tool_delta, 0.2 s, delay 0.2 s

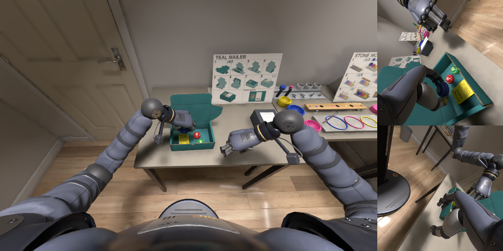R 187 485 227, -1 99 11, -99 0 -11, 54, tips 15 12 124, 24 81 125, 6 81 126, -10 40 66, -22 39 60. L -21 493 353, -2 95 31, -100 -1 -6, 35, tips 16 -21 124, 23 -73 125, 6 -70 125, -10 -43 56, -22 -42 51. Base. Head 0 53. Camera 605, 0 80 60, 100 0 0

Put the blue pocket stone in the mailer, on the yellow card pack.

R500501500500500500499t500500500i500500500m500501500r500500499l500500500 L503502511501500500485t501485497i500508498m501508497r500500500l501501501 B500500500 E501500
